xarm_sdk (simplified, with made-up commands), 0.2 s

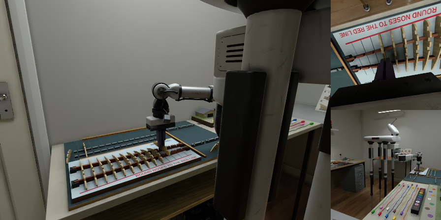R 595 13 75, 0 0 -100, 1 100 0, 4. Base. Camera -5 346 388, 84 -49 -24, -51 -86 0
arm.set_servo_cartesian([594.5, 13.3, 75.4, -179.9, -0.1, 179.5])
arm.set_gripper_position(28)
base.move(0.0, 0.0, 0.0)

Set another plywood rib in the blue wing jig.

arm.set_servo_cartesian([594.5, 13.3, 71.7, -179.9, -0.1, 179.5])
arm.set_gripper_position(0)
